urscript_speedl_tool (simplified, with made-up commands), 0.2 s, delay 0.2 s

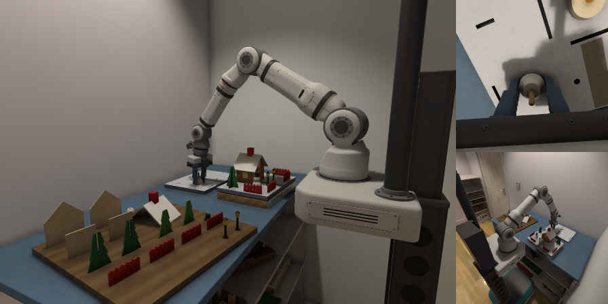R -132 351 1244, -8 99 8, 70 0 72, 35. Base. Camera 387, 0 17 98, 100 0 0

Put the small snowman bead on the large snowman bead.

speedl(in_tool([0.000, 0.000, 0.000, 0.00, 0.00, 0.00]), a=5)
rq_move(143)
set_base([0.000, 0.000, 0.00])
